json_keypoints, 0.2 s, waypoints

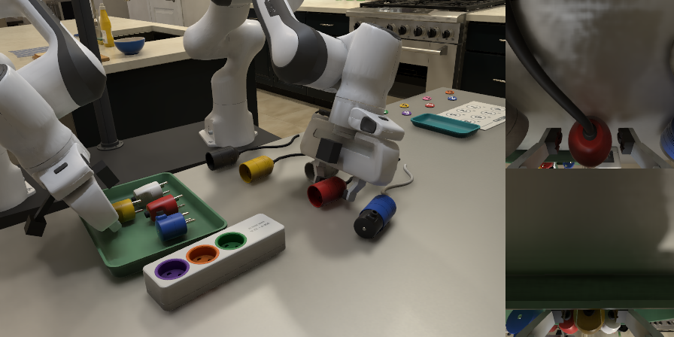R 630 -179 23, -1 42 -91, -100 -1 0, 51. L 782 193 24, 2 -38 -93, 100 6 0, 62. Camera 1352 -289 400, -80 44 -41, 51 86 -6
{"right": {"points": [631.3, -230.1, 132.2, 665.5, -179.0, 23.3, 594.7, -179.9, 23.6]}, "left": {"points": [779.7, 237.6, 135.5, 823.6, 195.1, 24.3, 741.3, 189.9, 24.4]}}

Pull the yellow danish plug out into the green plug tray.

{"right": {"points": [631.1, -230.1, 132.3, 666.9, -179.0, 23.3, 592.9, -180.0, 23.6]}, "left": {"points": [779.5, 237.4, 135.8, 823.4, 195.1, 24.5, 741.1, 189.9, 24.5]}}
